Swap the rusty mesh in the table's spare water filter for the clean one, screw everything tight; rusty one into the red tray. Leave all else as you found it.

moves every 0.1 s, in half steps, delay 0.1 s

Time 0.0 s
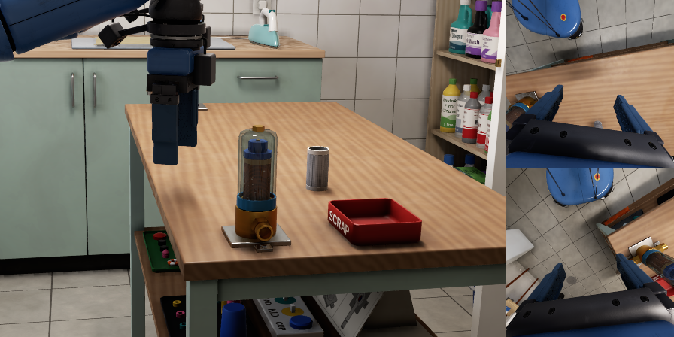C514 R474558504500600500515500599094e402517475 L468558609500600500515500599094e399523575

hold
B500504501
B498514505
B496525509
B496532511
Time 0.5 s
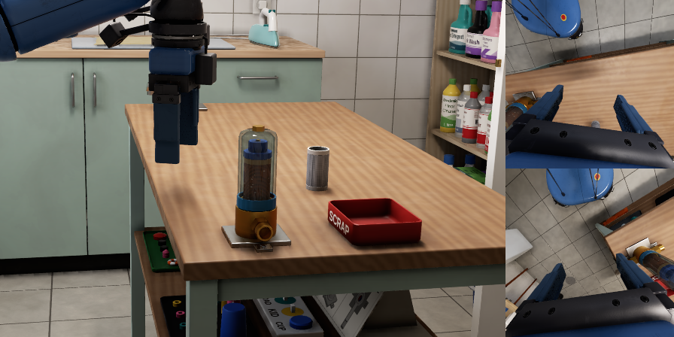C514 R474558507500600501514499599094e402517477 L467557612500600501514499599094e399523577

B496533511
B496527509
B498516505
hold
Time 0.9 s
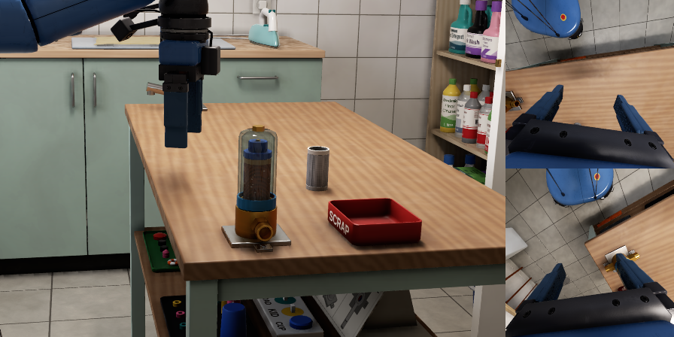C514 R475558528500600499511501599094e403517492 L464559632500600499511501599094e397523592

hold
hold
hold
hold
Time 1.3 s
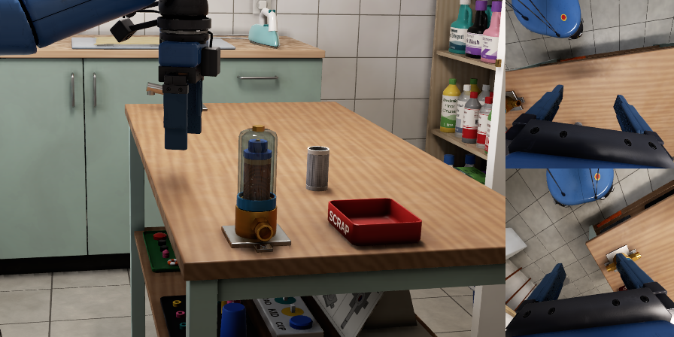C514 R475558524500600501511499599094e404517493 L464557628500600501512499599094e397523593

hold
hold
hold
hold
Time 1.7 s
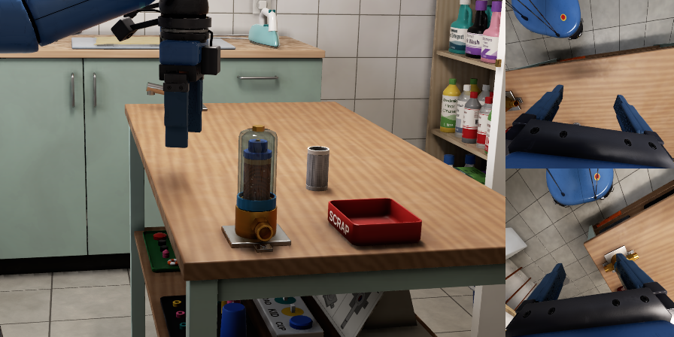C514 R475558527500600500511500599094e404517494 L464558631500600500511500599094e397523593

hold
R501500493500510500500 L503496489500510500500
R501498490500522500494 L508494482500524500500
R501498481500542500500 L515490466501542497500
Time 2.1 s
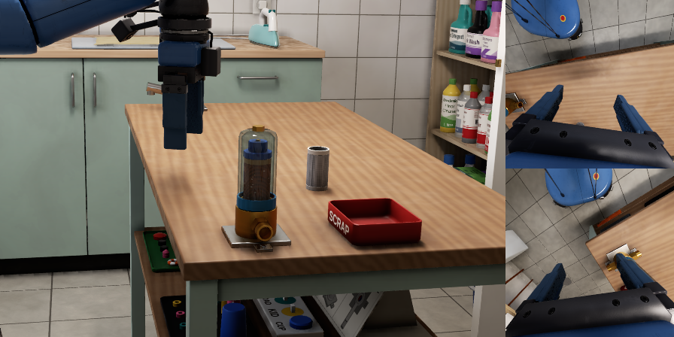C514 R475558524500600500519500598094e404517493 L465557628500600500520500598094e397523593

R502498471500560500488 L523486448502560496497
R502498460500576500500 L529480430503576494500
R504496450500588500494 L535476420505586493495
R503496448500592500500 L535478416506590494500
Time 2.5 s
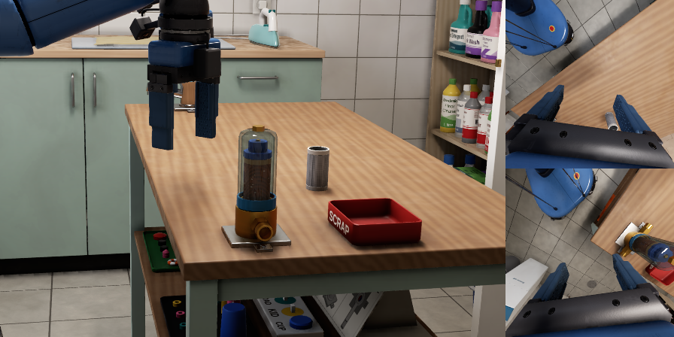C514 R475557518500600500562500579076e403518491 L471554616504600501562496578089e397523591

R505498451500592500494 L536482417504592495500
R504498454500592500500 L535486420502592496500
R504496454498592501495 L536490417503592498497
R504496454498592501500 L535492416504592500500
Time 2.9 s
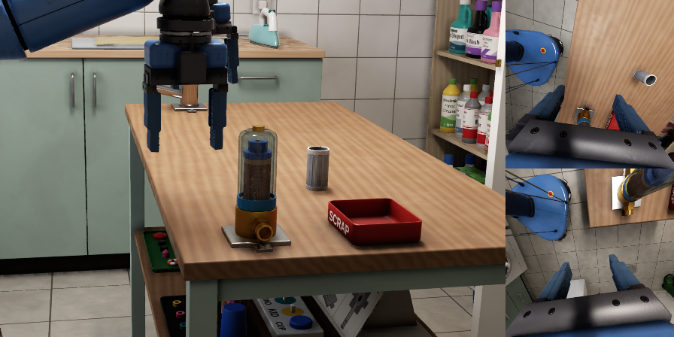C514 R476557506500600501598500519065e402519487 L479550598508600501598492519086e400522589

R505498451500592500494 L535492416504592500500
R504498450500592500500 L535492416504592500500
R505496451499592498494 L535494416505590502497
R503496452499592498500 L532498415505592504500
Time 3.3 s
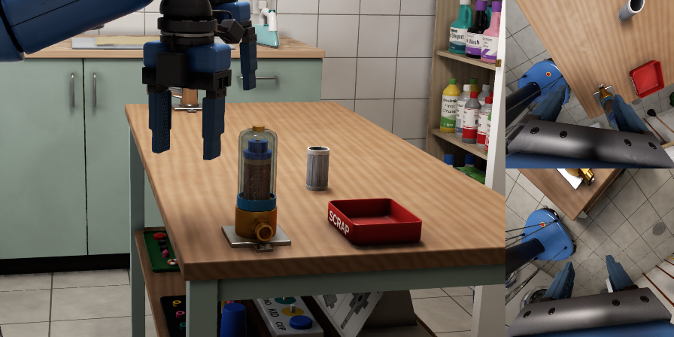C514 R478556496500600500587500451053e402519484 L487549579508600500587493451083e407521586

R504498454500590500495 L531502418504592507500
R504498459500580500500 L531504418502592508500
R504496466498568501500 L532506419502590508497
R501498474498550501500 L530508428503580505500
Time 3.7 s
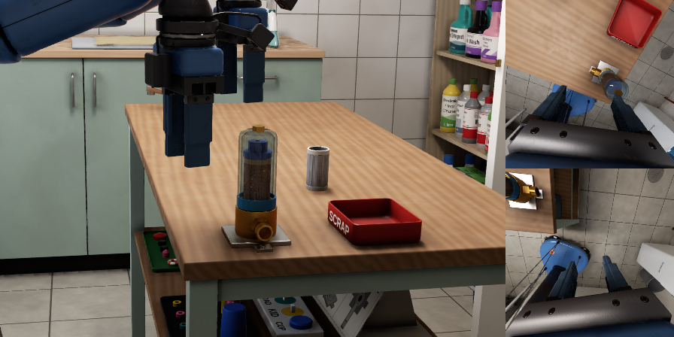C514 R478555485500600500535500406048e402519481 L495549558501600500526500403080e421516578

R500498484500530500500 L524506438501568502500
R499500494500514500500 L516504456498550501500
L510502473497530499500
L505500488499514498500
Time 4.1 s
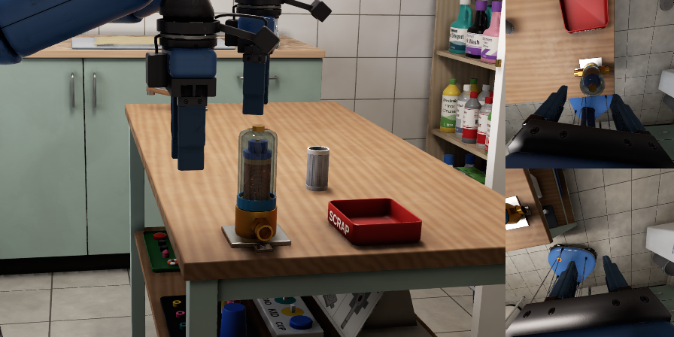C514 R479555483500600500521500402048e402519481 L499551548500600500487500401080e426513573

hold
hold
hold
hold
hold
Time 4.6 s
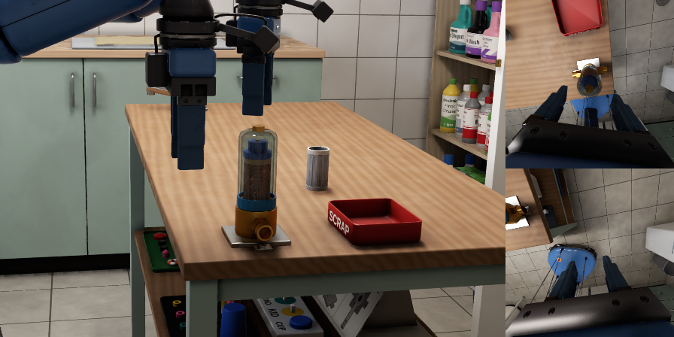C514 R479555483500600500521500402048e402519481 L499551548500600500485500401080e426513573

L499498503
R499498503
hold
L498500501
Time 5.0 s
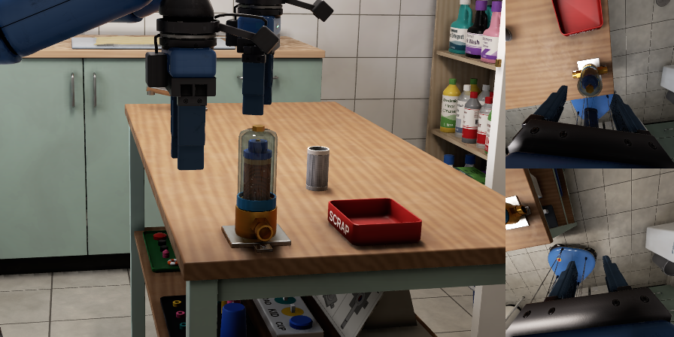C514 R479555483500600500521500402048e402519481 L499551548500600500485500401080e426513573

hold
hold
L500512500500500500497
L500530500
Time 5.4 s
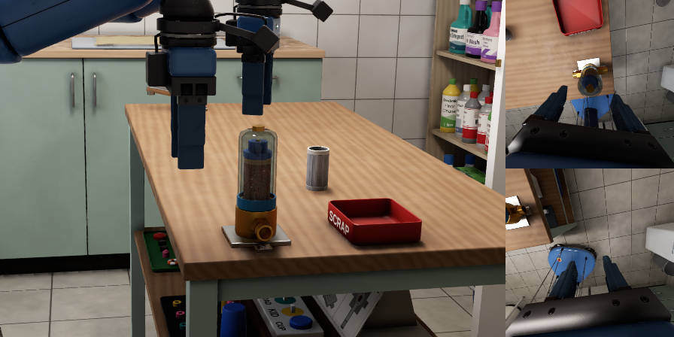C514 R479555484500600500521500402048e402519481 L499552548500600500485500401080e426513573

L500554500500498500500
L499572498
L499582498
L500578500
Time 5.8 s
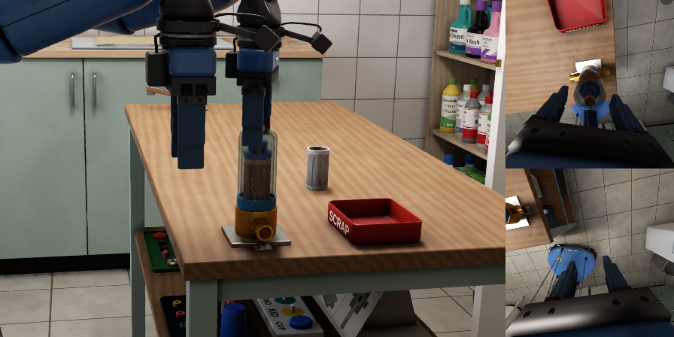C514 R479555484500600500521500402048e402519481 L499567548500600500486500401077e424514574

L500558500
L500538500
L500518500
hold
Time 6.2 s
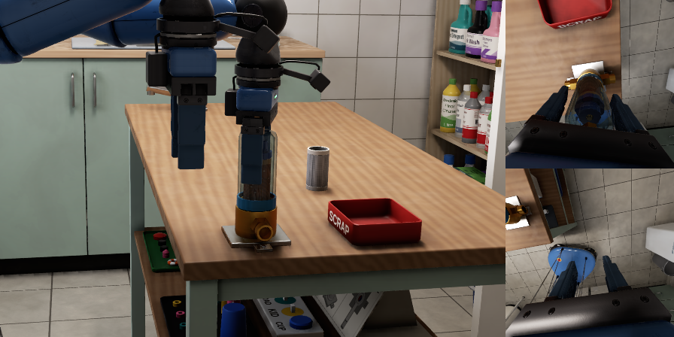C514 R479555484500600500521500402048e402519481 L499576548500600500486500401077e424514574

hold
L498498501500500500467
hold
hold
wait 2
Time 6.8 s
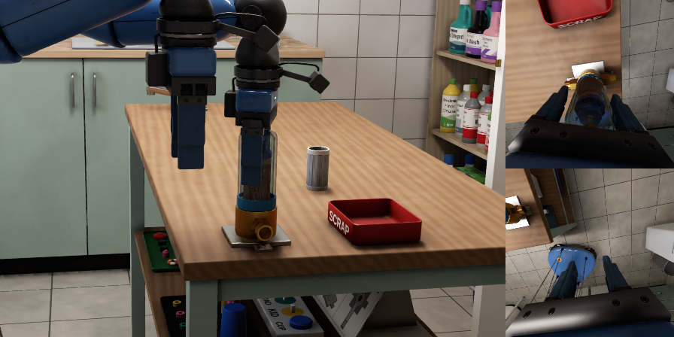C514 R479555484500600500521500402048e402519481 L499576548500600500486500401070e424514574

hold
hold
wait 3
L500500500500484500500
L500500500500462500500
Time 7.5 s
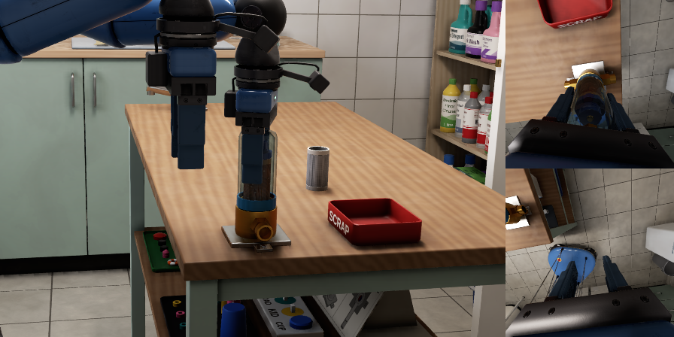C514 R479555484500600500521500402048e402519481 L499576548500600500486500401057e424514574

L500500500500430500500
L500500500500402500500
L500500500500390500500
L499500503500388500500
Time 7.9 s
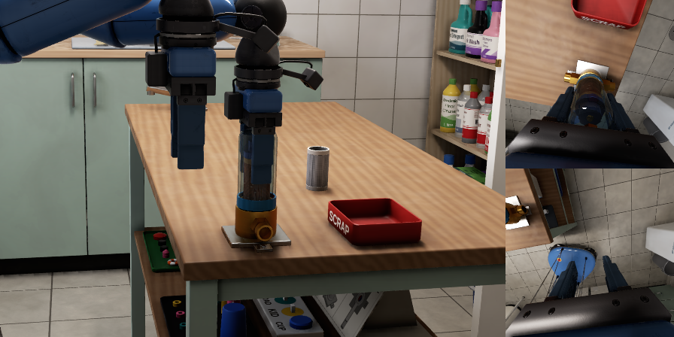C514 R479555483500600500521500402048e402519481 L499576548500600500534500406057e424514574

L499500503500390500500
L499500503500390500500
L498500504500390500500
L496500505500390500500
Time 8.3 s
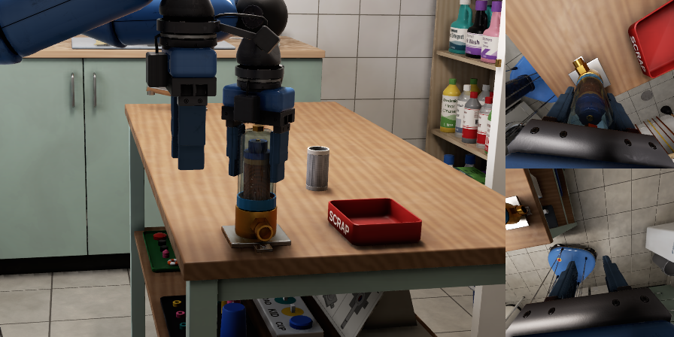C514 R479555483500600500521500402048e402519481 L500576547500600500593500463057e424514574

L496500505500390500500
R498498501 L494500506500390500500
L494500506500390500500
L491500505501390502500
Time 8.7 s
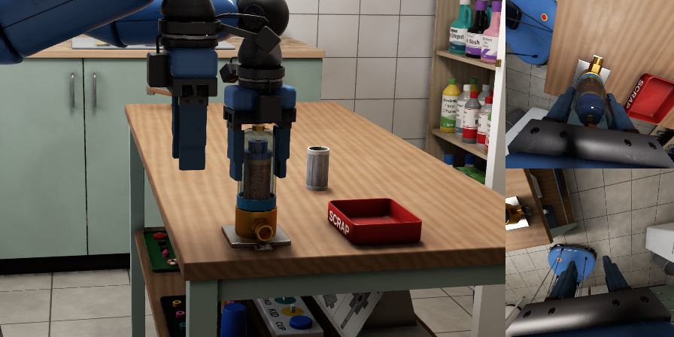C514 R479555483500600500521500402048e402519481 L500576547500600500590500544057e424514574

L491500505501390502500
L490500503500390500500
L490500503500390500500
L489500501501390502500
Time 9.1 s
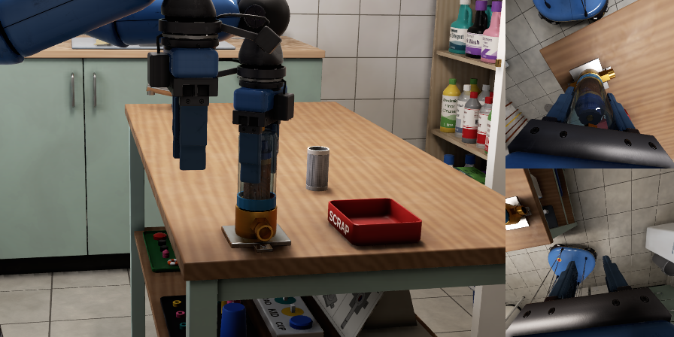C514 R479555483500600500521500402048e402519481 L501576548500600500517500599057e424514574

L489500501501392502500
L488500500500392500500
L490500499500390500500
L490500499500390500500
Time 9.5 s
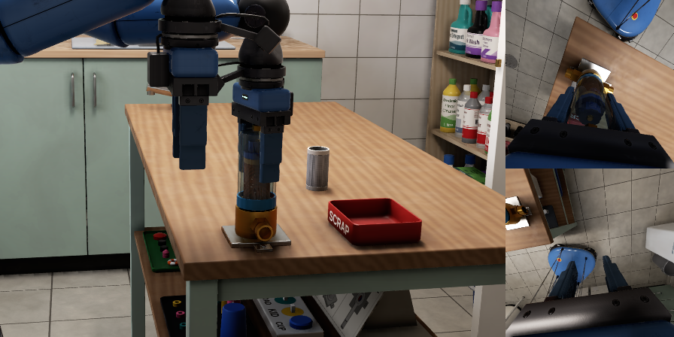C514 R479555484500600500521500402048e402519481 L501576548500600500447500585057e424514574

L492500498500390500500
L492500498501390502500
L493500495501392502500
L494500497501392502500
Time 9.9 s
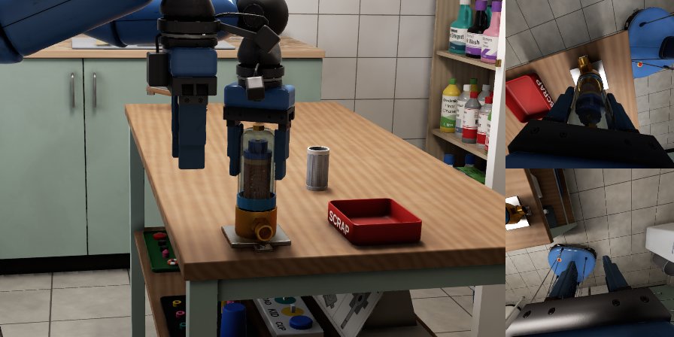C514 R479555484500600500521500402048e402519481 L500576548500600500400500507057e424514574

L495500496501390502500
L495500496501392502500
L495500496500402500500
L498500497500420500500
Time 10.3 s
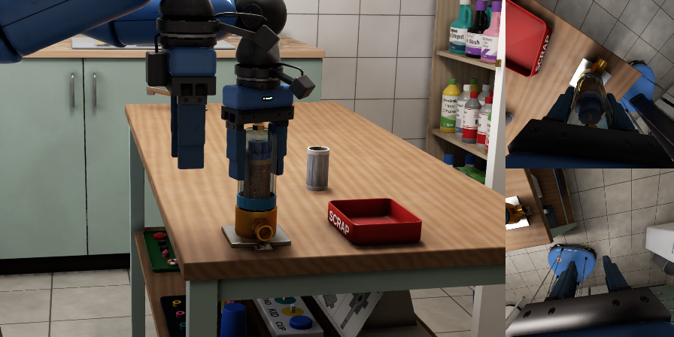C514 R479555484500600500521500402048e402519481 L500576548500600500421500439057e424514574

L498500497501452502500
hold
hold
hold
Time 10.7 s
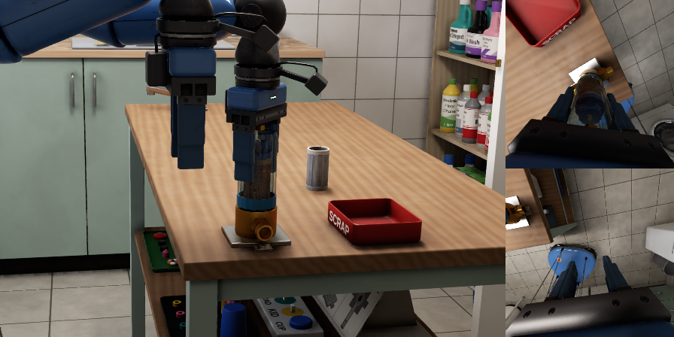C514 R479555484500600500521500402048e402519481 L499576548500600500451500413057e424514574

L499500498500500500510
L499500498500498500509
L499500498501500502500
L499500498500508500500
L499500498500534500500
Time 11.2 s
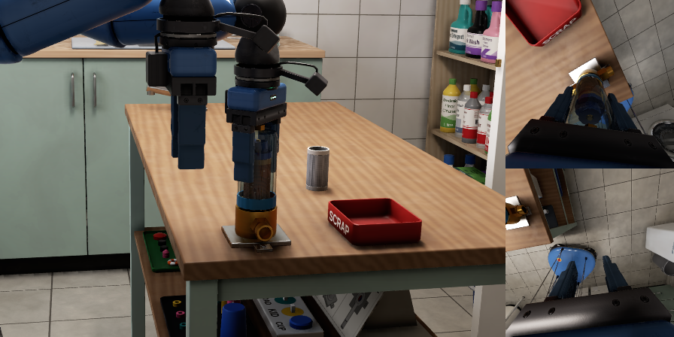C514 R479555483500600500521500402048e402519481 L499576548500600500451500413066e424514574

L500500500500564500500
L500498500500588500500
L500498500500602500500
L498500501500608500500
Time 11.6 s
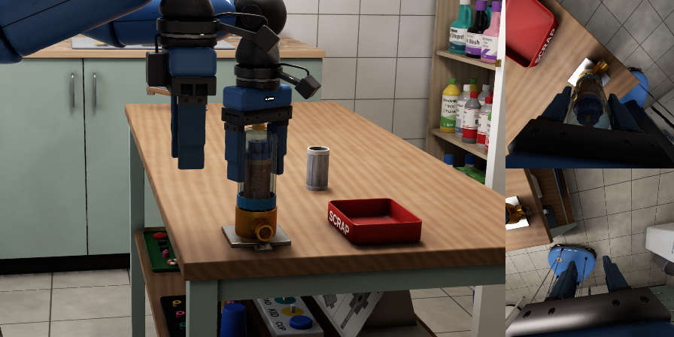C514 R479555483500600500521500402048e402519481 L499576548500600500419500442066e424514574

L498500501500610500500
L500500500500610500500
L500500500500610500500
L500500500500610500500
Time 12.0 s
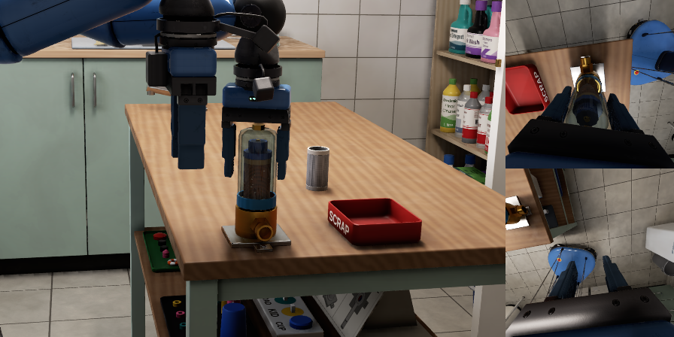C514 R479555483500600500521500402048e402519481 L499576548500600500405500531066e424514574

L500498500500610500500
L500498500501608502500
L500500500501608502500
L500500500500610500500
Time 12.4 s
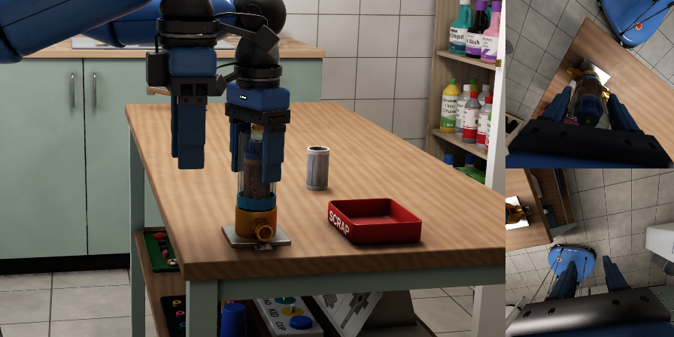C514 R479555483500600500521500402048e402519481 L499576548500600500450500587066e424514574

L500500500498610501500
L498500501500610500500
L500498500500610500500
L499498498500610500500
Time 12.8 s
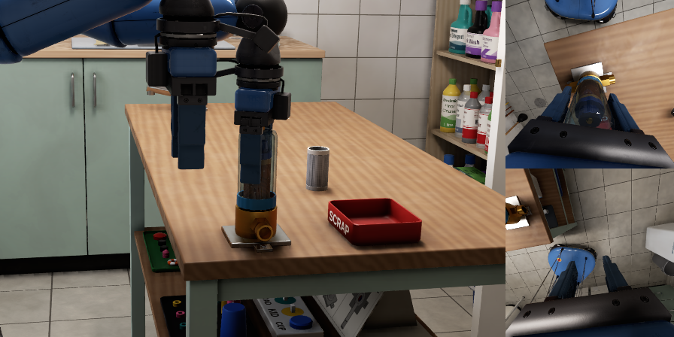C514 R479555483500600500521500402048e402519481 L499576548500600500541500591066e424514574

L500500500500610500500
L498500501500610500500
L500498500500608500500
L500500500500608500500
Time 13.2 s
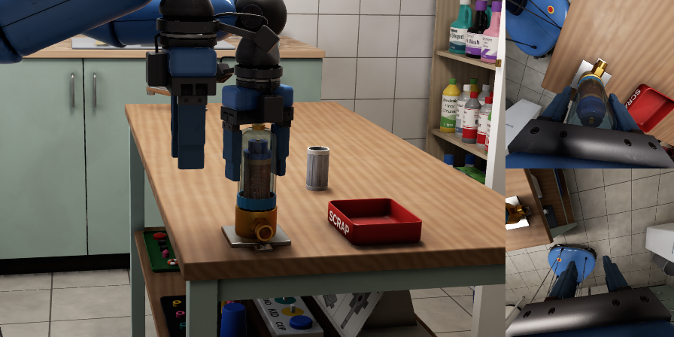C514 R479555483500600500521500402048e402519481 L499576548500600500591500540066e424514574

L500500500500610500500
L500500500500610500500
L500498500500608500500
L500498500500596500500
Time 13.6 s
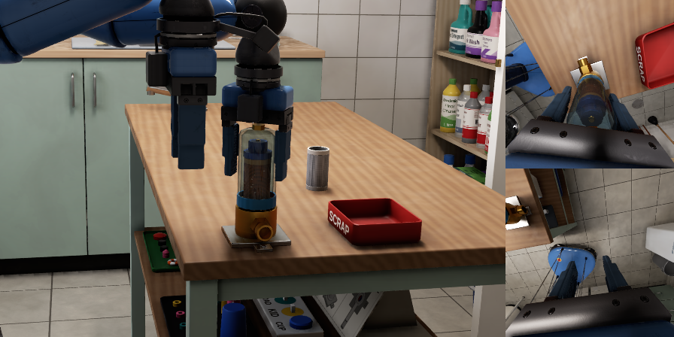C514 R479555483500600500521500402048e402519481 L499576548500600500591500460066e424514574

L498500501500576500478
L498500501500546500500
hold
hold
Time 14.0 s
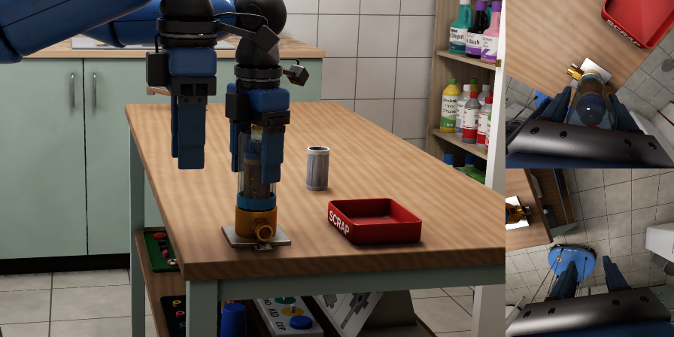C514 R479555483500600500521500402048e402519481 L499576548500600500555500417066e424514574

L500500500500492500500
L498500501500466500500
L498500501500436500500
L498500501500412500500
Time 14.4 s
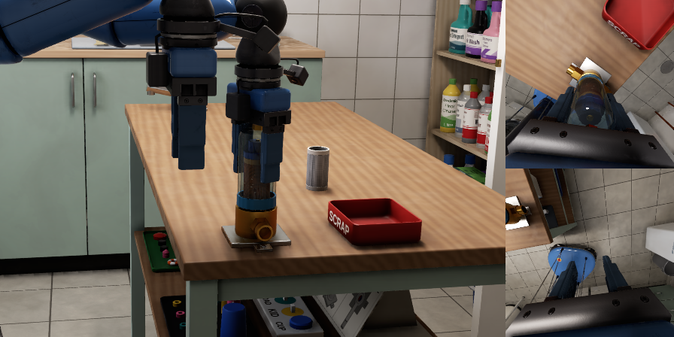C514 R479555483500600500521500402048e402519481 L500576547500600500568500427057e424514574

L497500502500396500500
L497500502500390500500
L498500504500390500500
L496500505500390500500
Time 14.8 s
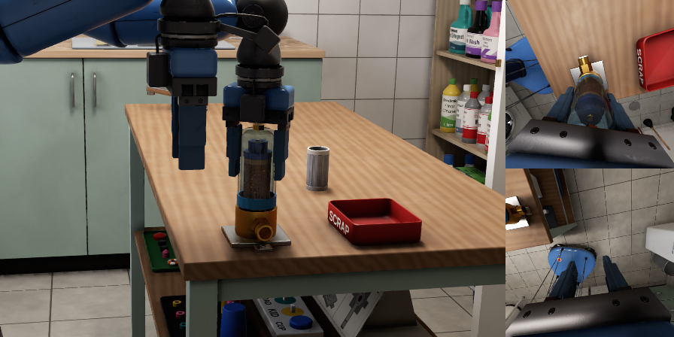C514 R479555483500600500521500402048e402519481 L500576547500600500600500495057e424514574

L495500503500390500500
L495500503500390500500
L493500504500388500500
L493500504500388500500
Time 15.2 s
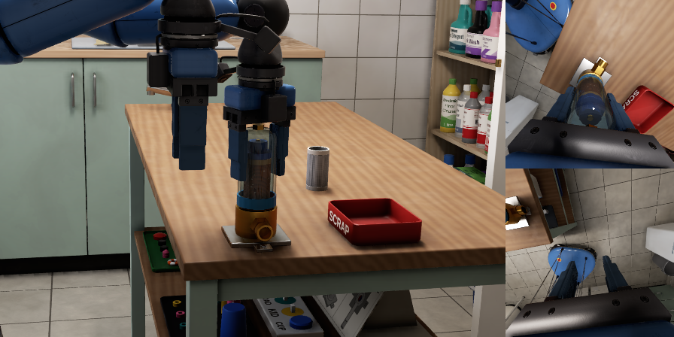C514 R479555483500600500521500402048e402519481 L500576547500600500578500563057e424514574

L492500502500390500500
L492500502500390500500
L492500502500388500500
L491500500501388502500
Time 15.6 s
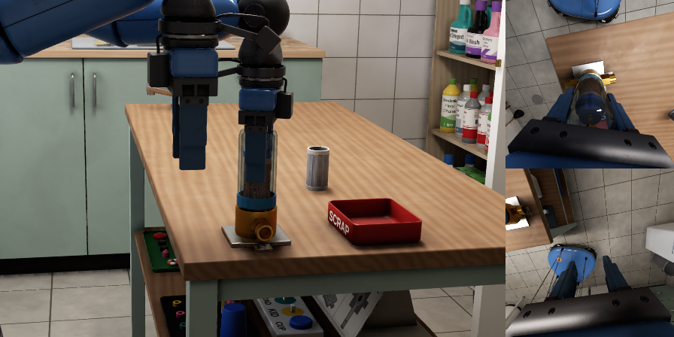C514 R479555483500600500521500402048e402519481 L501575548500600500505500600057e424514574

L491500500500390500500
L491500500500390500500
L490500499501390502500
L492500498500390500500
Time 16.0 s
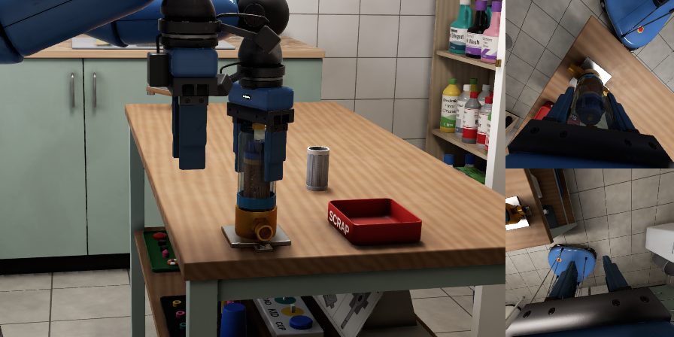C514 R479555484500600500521500402048e402519481 L500575548500600500422500563057e424514574

L492500498500390500500
L492500498500390500500
L494500497500390500500
L494500497500390500500
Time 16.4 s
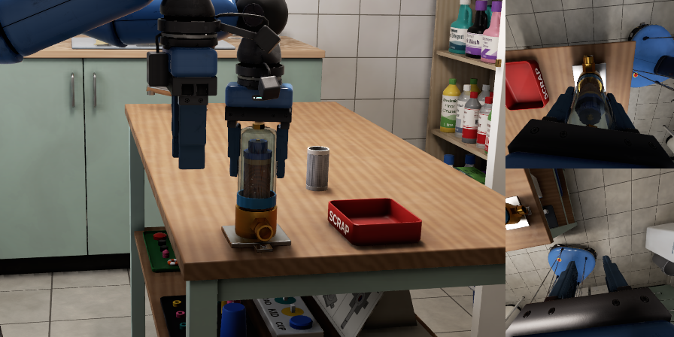C514 R479555484500600500521500402048e402519481 L500575548500600500400500495057e424514574

L495500496500392500500
L495500496500402500500
L496500498500422500500
L496500498500456500500
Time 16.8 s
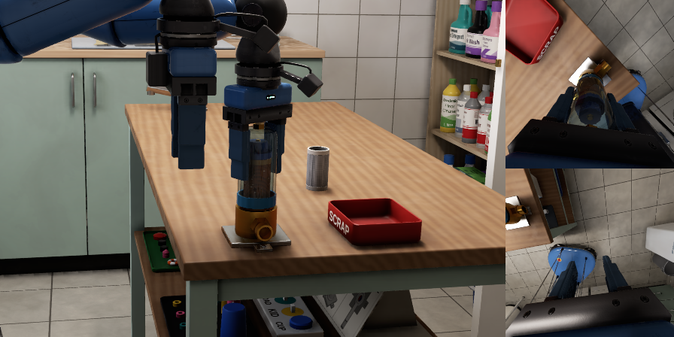C514 R479555484500600500521500402048e402519481 L500575548500600500434500425057e424514574

L496500498500484500500
hold
hold
L498500497500498500510
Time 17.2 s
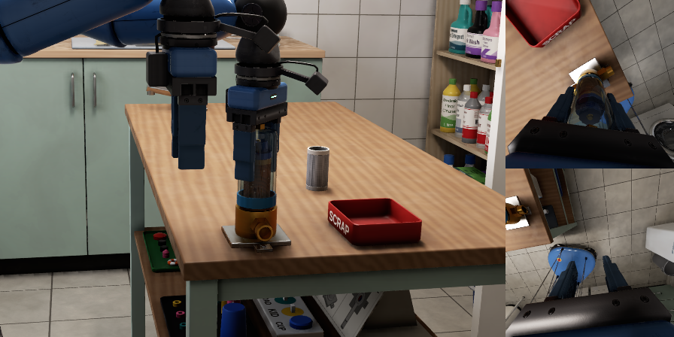C514 R479555484500600500521500402048e402519481 L500575548500600500450500413057e424514574

L498500497500498500509
hold
L499500498500508500500
L500500500500534500500
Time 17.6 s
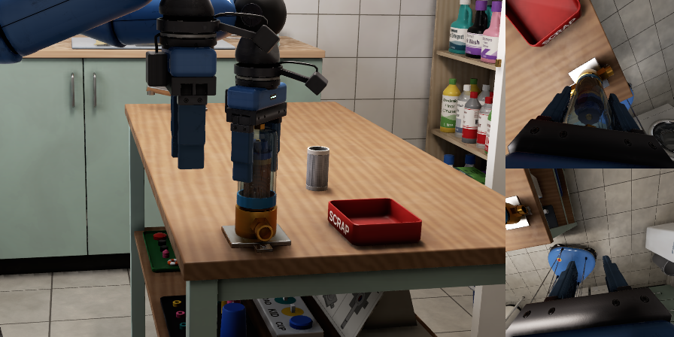C514 R479555483500600500521500402048e402519481 L499575548500600500450500413067e424514574

L499500503500564500500
L499500503500588500500
L500498500500602500500
L499498498500608500500
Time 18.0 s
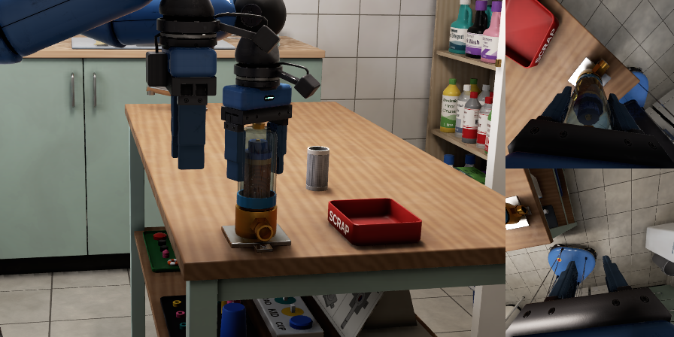C514 R479555483500600500521500402048e402519481 L499575548500600500418500442066e424514574

L499500498500608500500
L500500500500610500500
L500500500500610500500
L500498500500610500500
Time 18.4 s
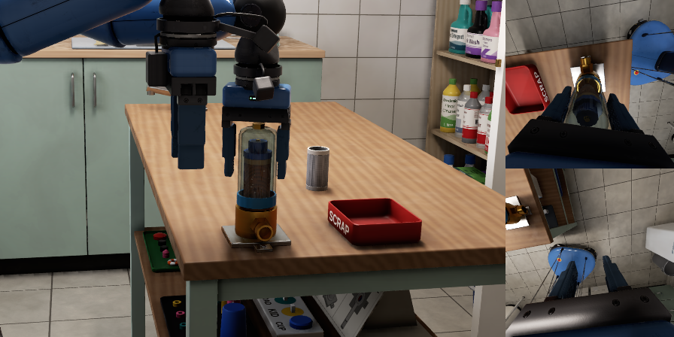C514 R479555483500600500521500402048e402519481 L499575548500600500405500531066e424514574

L498500501501610502500
L498500501501608502500
L500498500500608500500
L500498500498610501500
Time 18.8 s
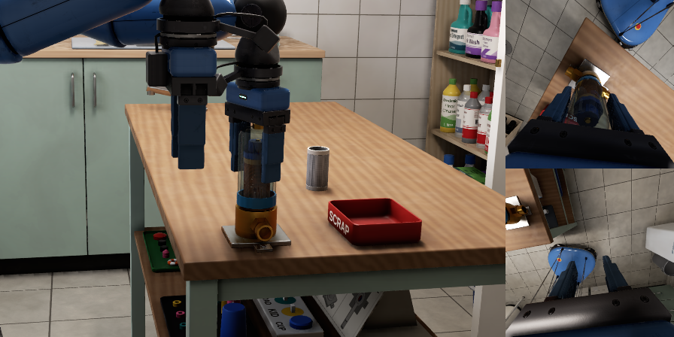C514 R479555484500600500521500402048e402519481 L499575548500600500450500587066e424514574

L500500500500610500500
L500500500500610500500
L500500500500610500500
L500500500500610500500
